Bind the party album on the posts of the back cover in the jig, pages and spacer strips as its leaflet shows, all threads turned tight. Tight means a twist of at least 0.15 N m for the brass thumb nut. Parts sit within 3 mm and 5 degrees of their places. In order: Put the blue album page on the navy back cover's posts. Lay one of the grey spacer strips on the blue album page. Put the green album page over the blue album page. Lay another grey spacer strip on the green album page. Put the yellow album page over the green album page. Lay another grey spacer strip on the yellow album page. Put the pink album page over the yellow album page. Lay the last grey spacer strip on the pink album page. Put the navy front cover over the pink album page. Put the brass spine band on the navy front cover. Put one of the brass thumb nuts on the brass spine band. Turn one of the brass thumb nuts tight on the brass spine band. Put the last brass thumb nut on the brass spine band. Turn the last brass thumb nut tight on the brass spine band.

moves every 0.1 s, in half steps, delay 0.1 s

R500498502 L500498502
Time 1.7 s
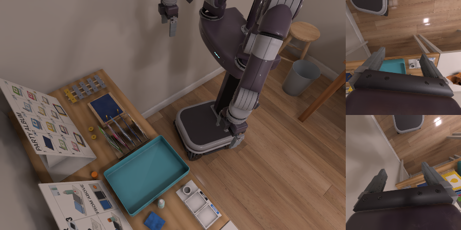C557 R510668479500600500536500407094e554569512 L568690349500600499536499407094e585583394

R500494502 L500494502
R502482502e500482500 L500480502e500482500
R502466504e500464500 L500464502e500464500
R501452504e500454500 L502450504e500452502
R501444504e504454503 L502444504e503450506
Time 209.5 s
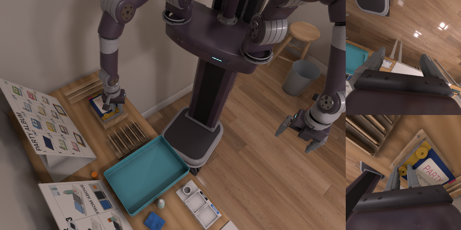C557 R451728402500600500400500509023e468606419 L617668333500600499583500444094e606560379

R500500502500528500500
hold
hold
R500502502500502500510
R500502502500500500509
hold
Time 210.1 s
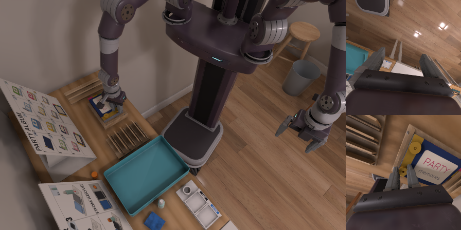C557 R451728402500600500405500530023e468606420 L617668333500600499583500444094e606560379

hold
hold
hold
hold
hold
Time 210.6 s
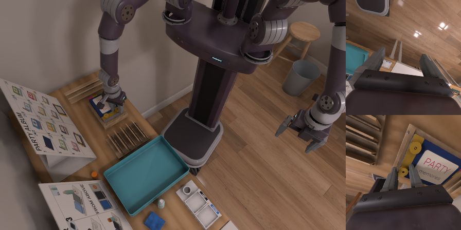C557 R451729402500600500404500529032e468607419 L617668332500600499583500444094e606560379

R500496502498494500500
R500498502500454500500
R500498502500412500500
R500498502500390500500
R500498502500384500500
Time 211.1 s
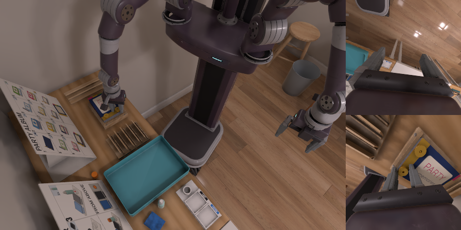C557 R451729402500600500400500499032e468606419 L617668333500600499583500444094e606560380

R500498502500384500500
R500498502500384498500
R500498502500386498500
R500498502500386500500
R500498502500384500500
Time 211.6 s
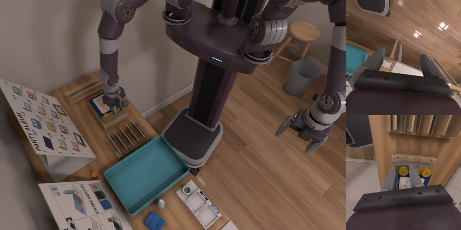C557 R451728402500600500450500413032e468606420 L617668332500600499583500444094e606560379

R500500502500384500500
R500500502500384500500
R500498502500384500500
R500498502500384500500
R500498502500384500500
